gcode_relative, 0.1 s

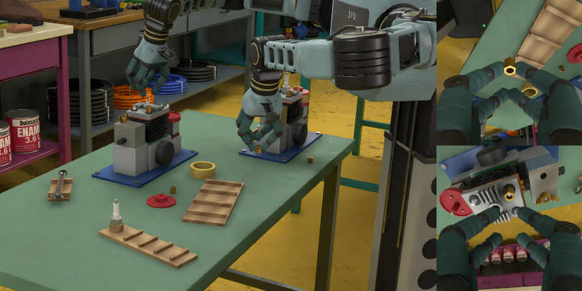R 548 -247 220, 16 -25 -96, 84 54 0, 19, tips 19 -18 131, 19 17 131, -19 17 131, -19 -17 131. L 338 62 171, -2 -30 -96, 100 -5 0, 8, tips 19 13 130, 19 -12 130, -19 -6 129, -19 6 128. Base. Camera 764 1457 648, -22 -92 -32, -97 22 3

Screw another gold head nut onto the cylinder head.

T1 G91 G1 X0.0 Y0.0 Z0.0 A0.0 B0.0 C0.0 S18.4
T2 G91 G1 X0.0 Y0.0 Z0.0 A0.0 B0.0 C0.0 S0.0
M100 (base) 0.0 0.0 -0.5
